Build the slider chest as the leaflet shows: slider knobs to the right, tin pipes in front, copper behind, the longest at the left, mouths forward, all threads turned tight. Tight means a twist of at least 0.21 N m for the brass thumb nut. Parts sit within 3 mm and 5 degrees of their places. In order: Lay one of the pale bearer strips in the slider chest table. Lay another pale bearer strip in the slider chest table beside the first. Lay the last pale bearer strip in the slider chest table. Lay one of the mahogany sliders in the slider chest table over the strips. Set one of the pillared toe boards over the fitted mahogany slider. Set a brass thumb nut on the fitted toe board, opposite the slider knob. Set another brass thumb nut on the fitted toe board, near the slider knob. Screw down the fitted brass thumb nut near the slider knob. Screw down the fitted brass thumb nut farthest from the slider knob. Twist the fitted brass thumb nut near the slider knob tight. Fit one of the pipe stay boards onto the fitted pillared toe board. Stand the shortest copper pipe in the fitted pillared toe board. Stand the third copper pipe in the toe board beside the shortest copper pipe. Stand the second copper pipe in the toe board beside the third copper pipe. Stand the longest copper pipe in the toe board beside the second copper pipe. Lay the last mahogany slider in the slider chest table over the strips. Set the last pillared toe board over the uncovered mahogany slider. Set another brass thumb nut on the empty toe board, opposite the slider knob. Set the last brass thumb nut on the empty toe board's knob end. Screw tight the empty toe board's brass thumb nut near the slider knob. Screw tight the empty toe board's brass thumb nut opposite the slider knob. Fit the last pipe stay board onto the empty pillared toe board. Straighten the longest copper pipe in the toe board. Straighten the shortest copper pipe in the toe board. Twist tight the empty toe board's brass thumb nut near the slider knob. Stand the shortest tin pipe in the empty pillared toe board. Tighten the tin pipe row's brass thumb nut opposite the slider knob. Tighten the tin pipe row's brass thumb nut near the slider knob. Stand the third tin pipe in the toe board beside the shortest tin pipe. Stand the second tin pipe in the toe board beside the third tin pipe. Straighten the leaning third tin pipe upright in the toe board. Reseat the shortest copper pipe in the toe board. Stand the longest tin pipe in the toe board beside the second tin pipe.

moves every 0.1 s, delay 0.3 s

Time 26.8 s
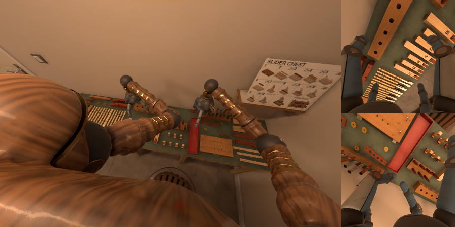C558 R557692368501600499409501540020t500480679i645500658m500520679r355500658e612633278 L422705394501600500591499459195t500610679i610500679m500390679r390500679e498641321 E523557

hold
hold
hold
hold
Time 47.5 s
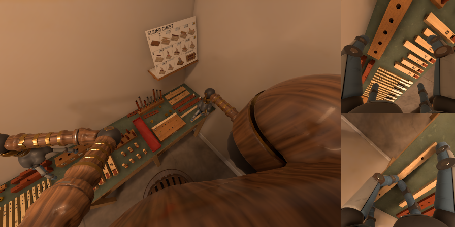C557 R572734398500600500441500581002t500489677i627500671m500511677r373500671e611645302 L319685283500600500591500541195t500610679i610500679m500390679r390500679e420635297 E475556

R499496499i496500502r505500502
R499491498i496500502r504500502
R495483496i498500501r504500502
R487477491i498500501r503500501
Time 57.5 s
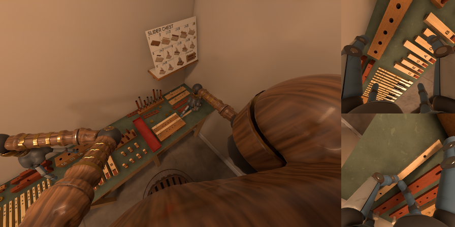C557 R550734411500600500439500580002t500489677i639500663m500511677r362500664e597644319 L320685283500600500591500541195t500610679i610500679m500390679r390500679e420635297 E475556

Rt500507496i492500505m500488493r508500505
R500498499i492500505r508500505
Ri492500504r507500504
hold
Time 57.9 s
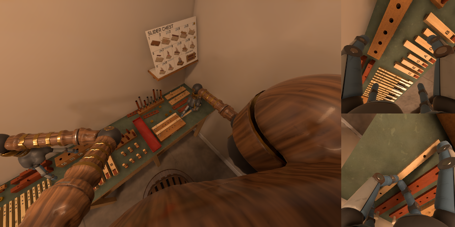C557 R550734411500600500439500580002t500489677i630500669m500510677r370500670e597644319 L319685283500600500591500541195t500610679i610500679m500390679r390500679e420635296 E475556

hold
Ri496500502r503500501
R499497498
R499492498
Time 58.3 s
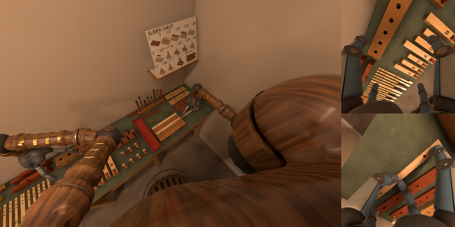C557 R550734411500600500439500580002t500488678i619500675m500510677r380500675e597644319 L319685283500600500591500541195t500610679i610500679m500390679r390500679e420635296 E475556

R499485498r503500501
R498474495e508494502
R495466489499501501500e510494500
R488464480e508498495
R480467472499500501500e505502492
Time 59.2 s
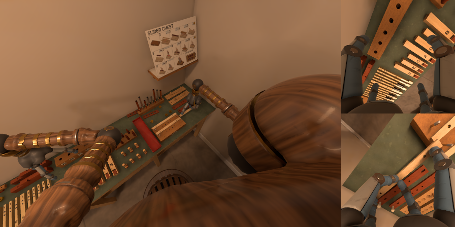C557 R546718405499600500440499580002t500488678i616500677m500510677r385500677e603643315 L319685283500600500591500541195t500610679i610500679m500390679r390500679e420635296 E475556

R465495456500500499500e489514488
R466497455e488514489
R466499455
R467501456
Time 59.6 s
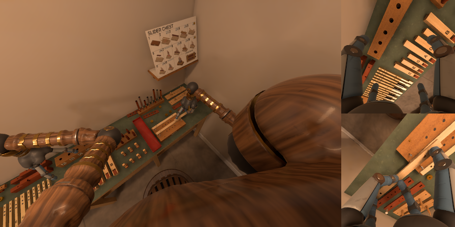C557 R533711389498600500440499580002t500488678i616500677m500510677r385500677e601648309 L319685283500600500591500541195t500610679i610500679m500390679r390500679e420635297 E475556

R468504457e487511493
R468506459e495501505
R472511465500499499500e496499507
R479516473e492504500
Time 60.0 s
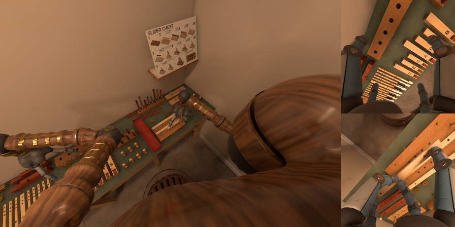C557 R516710368499600501440499580002t500488678i616500677m500510677r385500677e597655302 L320685284500600500591500541195t500610679i610500679m500390679r390500679e420635297 E475556

R487519483e493506496
R495519493499500501500
R500512498
hold
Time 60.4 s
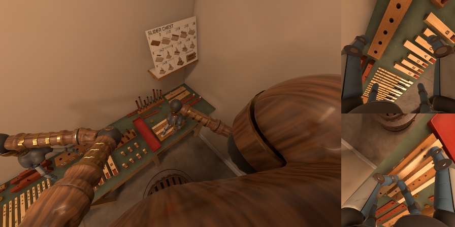C557 R504715353501600501440500580002t500488678i616500677m500510677r385500677e594656302 L320685284500600500591500541195t500610679i610500679m500390679r390500679e420635297 E475556

hold
hold
hold
hold
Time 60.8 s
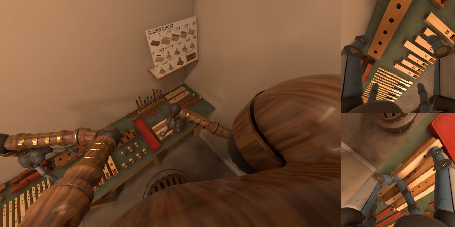C557 R503720351500600500440500580002t500488678i616500677m500510677r385500677e594657301 L320685284500600500591500541195t500610679i610500679m500390679r390500679e420635297 E475556

R501499500
hold
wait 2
R500501498
R500503498
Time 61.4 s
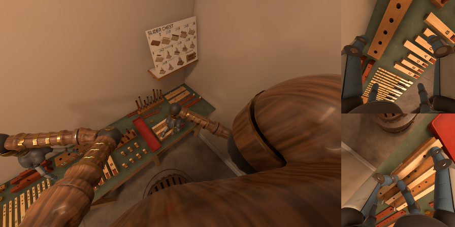C557 R503720352500600500440500580002t500488678i616500677m500510677r385500677e594657301 L320685284500600500591500541195t500610679i610500679m500390679r390500679e420635297 E475556

R500504498
R500505499
R500505499
R500505499
hold
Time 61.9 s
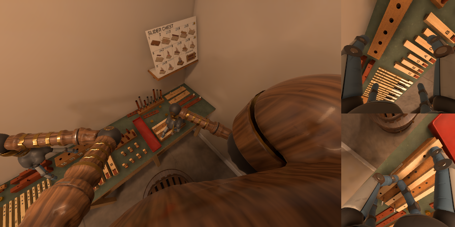C557 R503721351500600500440500580002t500488678i616500677m500510677r385500677e594657300 L320685284500600500591500541195t500610679i610500679m500390679r390500679e420635297 E475556

hold
hold
Rt500506496i503500499m500490494r497500499
Rt500501498i514500492m500498497r486500493
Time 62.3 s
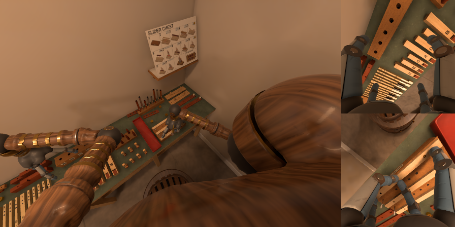C557 R503724351500600500440500580002t500488678i616500677m500510677r385500677e594657300 L320685284500600500591500541195t500610679i610500679m500390679r390500679e420635297 E475556

Rt500495501i523500486m500506501r479500487
Rt500493502m500509502r476500484
Rt500493502i516500489m500510503r482500487
Ri511500491m500505502r488500491
Rt500499500i507500494
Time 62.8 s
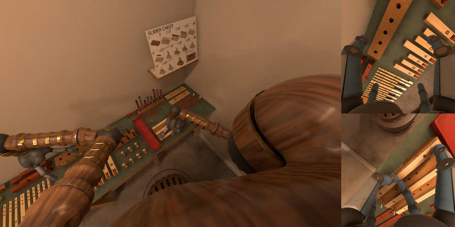C557 R503724351500600500440500580003t500487677i627500671m500510676r373500671e594657300 L320685284500600500591500541195t500610679i610500679m500390679r390500679e420635297 E475556

hold
Ri503500497
R500498499
R500495499
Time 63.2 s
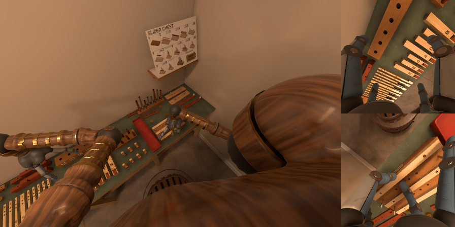C557 R503724351500600500440500580018t500481679i643500660m500519679r354500658e594657300 L320685284500600500591500541195t500610679i610500679m500390679r390500679e420635297 E475556

R500491499
R500485499i504500496
R501479499
R501481499
R500490499
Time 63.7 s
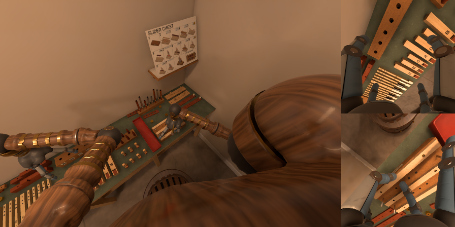C557 R503722351500600500440500580018t500481679i643500660m500519679r354500657e594657300 L320685284500600500591500541195t500610679i610500679m500390679r390500679e420635297 E475556

hold
R500500499
hold
hold
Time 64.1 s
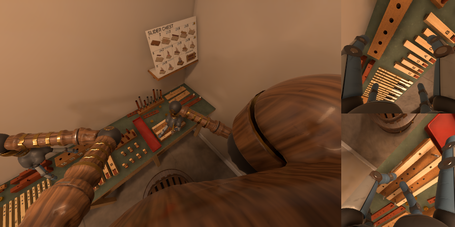C557 R503715351500600500440500580018t500481679i643500660m500519679r354500657e594656302 L320685284500600500591500541195t500610679i610500679m500390679r390500679e420635297 E475556

Rm500501500
Rt500487505i499500501m500513504r505500504
Rt500458509i487500509m500543508r516500512
Rt500439507i475500516m500572505r528500518
Rt500434498i470500516m500571498r531500517
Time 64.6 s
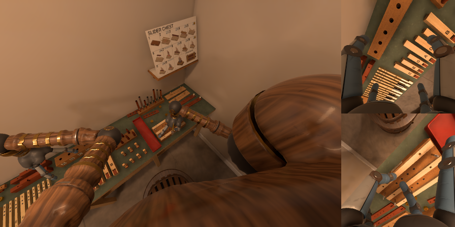C557 R503715351500600500440500580018t500481679i643500660m500519679r354500657e594656302 L320685284500600500591500541195t500610679i610500679m500390679r390500679e420635297 E475556

Rt500450492i478500510m500555491
Rt500468492m500529492
Rt500485495
hold
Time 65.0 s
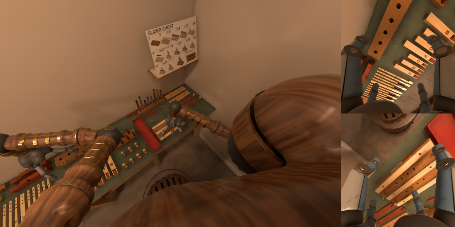C557 R503715351500600500440500580158t500412686i617500676m500590685r383500676e594656302 L320685284500600500591500541195t500610679i610500679m500390679r390500679e420635297 E475556

hold
hold
R511497513504497503500t500506500i496500501m500497500r504500501
R522495528507494506500t500512500i491500500m500492499r509500500
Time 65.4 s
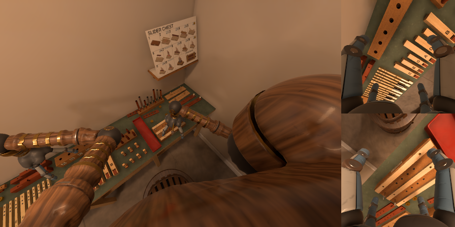C557 R503715351500600500440500580195t500390679i610500678m500609679r390500678e594656302 L320685284500600500591500541195t500610679i610500679m500390679r390500679e420635297 E475556

R528494533509493508500t500512500i487500500m500489499r512500500
R528495533510493508500t500509500i489500500m500490500r511500500
R527495533510494507500t500506500i488500500m500489500r511500500
R526495533510494507500t500505500i488500500m500488500r512500500
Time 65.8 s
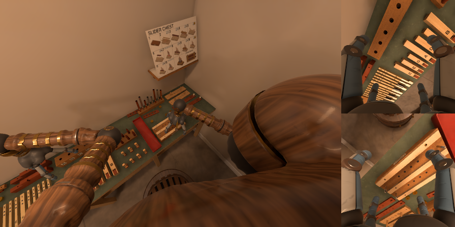C557 R509714359494600507435491576185t500399679i604500679m500604679r396500679e600653301 L320685284500600500591500541195t500610679i610500679m500390679r390500679e420635297 E475556

R525495533510493507500t500504500i488500500m500489500r511500500
R525495534510493506500t500506500i488500500m500489500r511500500
R524496534510494504500t500507500i488500500m500488500r512500500
R524498533509494501500t500508500i488500500m500488500r512500500
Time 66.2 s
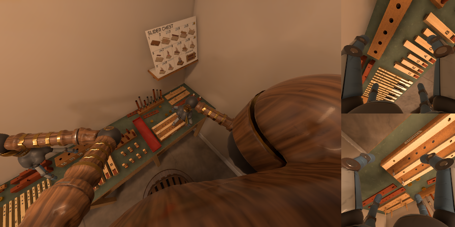C557 R520712375482596520430473566162t500407679i588500679m500590679r411500679e613646296 L319685284500600500591500541195t500610679i610500679m500390679r390500679e420635297 E475556

R524501533507494496500t500508500i488500500m500488500r512500500
R524503533504494492500t500509500i488500500m500488500r512500500
R524504533502494489500t500509500i488500500m500488500r512500500
R524505533502494488500t500509500i488500500m500488500r512500500
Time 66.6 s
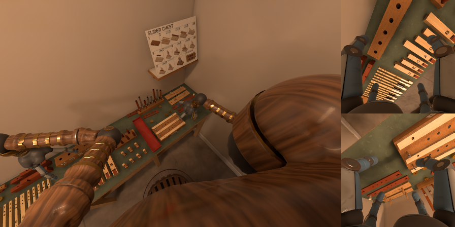C557 R530711390476592530425463554141t500416679i574500679m500576679r424500679e620641294 L319685284500600500591500541195t500610679i610500679m500390679r390500679e420635297 E475556

R524505532501495487500t500509500i488500500m500488500r512500500
R524504532501495486500t500511500i488500500m500488500r512500500
R523504532501494486500t500512500i488500500m500488500r512500500
R524505532500494486500t500512500i488500500m500488500r512500500
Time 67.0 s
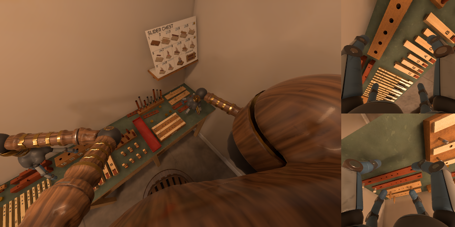C557 R542714405489594531415475546116t500427679i561500679m500562679r438500679e621633305 L319685284500600500591500541195t500610679i610500679m500390679r390500679e420635297 E475556

R524505532499495486500t500513500i488500500m500488500r512500500
R524505532499495487500t500513500i488500500m500487500r513500500
R524504532499495487500t500513500i487500500m500487500r513500500e481483533
R524504532499494486500t500513500i487500500m500487500r513500500
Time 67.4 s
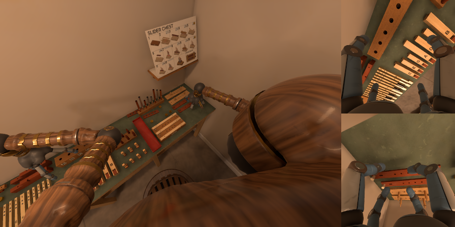C557 R554717420506595530408494538087t500441679i546500679m500548679r452500679e617626320 L319685283500600500591500541195t500610679i610500679m500390679r390500679e420635297 E475556

R524504532499494486500t500513500i487500500m500487500r513500500
R524505532499495486500t500513499i494500499m500489499r508500499
R524505532498495486500t500513499i494500499m500494499r507500499
R522505530498495487500t500510499i498500499m500498499r502500499
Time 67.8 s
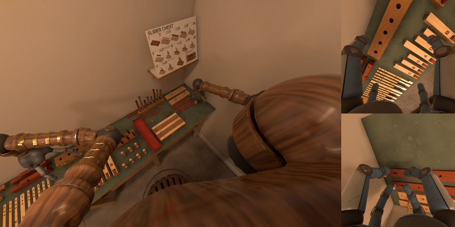C557 R564719432520594528405511531060t500456679i534500679m500535679r465500679e610619334 L319685283500600500591500541195t500610679i610500679m500390679r390500679e420635296 E475556

R513502518499497492500t500502499i493500498m500494498r507500498
Rt500501500i499500500m500498500r502500500
Rm500501500r499500500
Rt500504499i497500498m500497498r503500498
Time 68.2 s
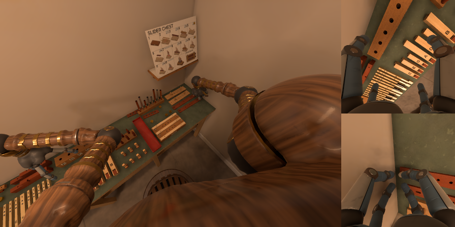C557 R576722448537589527408532522033t500472678i525500678m500525678r474500679e597615345 L319685283500600500591500541195t500610679i610500679m500390679r390500679e420635296 E475556

R500499498t500501501i500500501m500500501r500500501
Rt500499500i500500501m500500501r500500501
Rt500503499i496500499m500496499r504500499
R498499498t500502500i501500500m500501500r499500500
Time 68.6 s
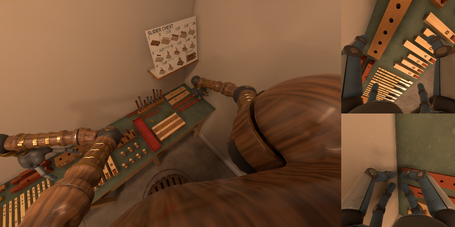C557 R576722448538589527408533522029t500474678i522500677m500523677r477500677e596615346 L319685283500600500591500541195t500610679i610500679m500390679r390500679e420635296 E475556

Rt500502500i497500499m500497499r503500499
Rt500504498i494500497m500493497r507500497
Rt500501501i502500501m500502501r498500501
Rt500502500i499500500m500499500r501500500
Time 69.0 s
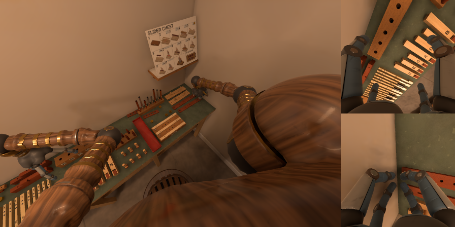C557 R576722448538589527408533522027t500475678i521500678m500522678r478500678e596615346 L319685283500600500591500541195t500610679i610500679m500390679r390500679e420635296 E475556

R500503499t500499502i506500503m500506503r494500503
R501509498e490503504
R501513498i503500501m500503501r497500501
R500511499
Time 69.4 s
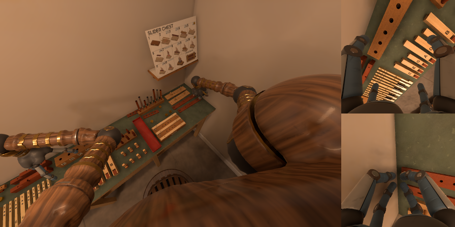C557 R576722448538588527408533522023t500477678i520500678m500520678r480500678e596615346 L319685283500600500591500541195t500610679i610500679m500390679r390500679e420635296 E475556

R499510498
R499510499
R499508499
hold
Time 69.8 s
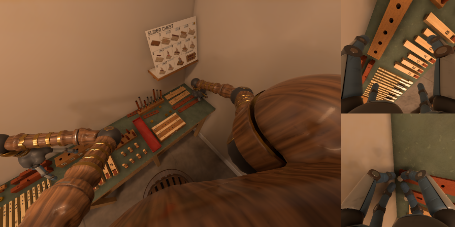C557 R576728448538588527408533522027t500476679i523500679m500523679r477500679e593617346 L319685283500600500591500541195t500610679i610500679m500390679r390500679e420635296 E475556

hold
R501498498
hold
Rt500505500i495500500m500495500r505500500
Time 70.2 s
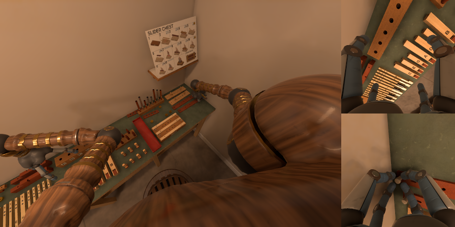C557 R576731448538589527408533522027t500476679i523500679m500523679r476500679e591619346 L320685283500600500591500541195t500610679i610500679m500390679r390500679e420635296 E475556

Rt500504498i495500498m500496498r505500498
Rt500502500i498500500m500498500r502500500
Rt500502499i498500499m500498499r502500499
R497498497498500502500t500505498i493500497m500493497r507500497
